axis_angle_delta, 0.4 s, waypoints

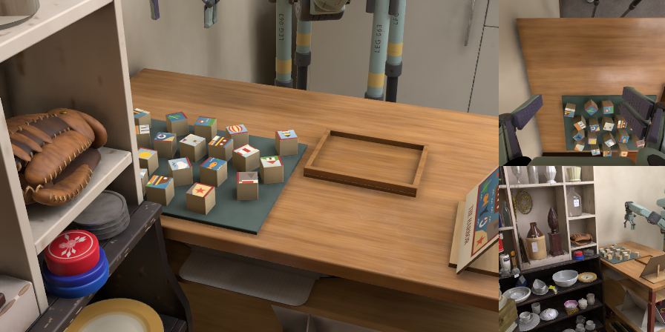R 528 -225 207, 0 0 -100, 0 100 0, 120. Base. Camera 1745 387 657, -80 -30 -52, -35 94 -1

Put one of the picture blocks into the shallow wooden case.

position: 0.0 0.0 0.0; rotation: -0.30 -0.95 -0.11 0.1
base: 0.8 -1.3 0.6
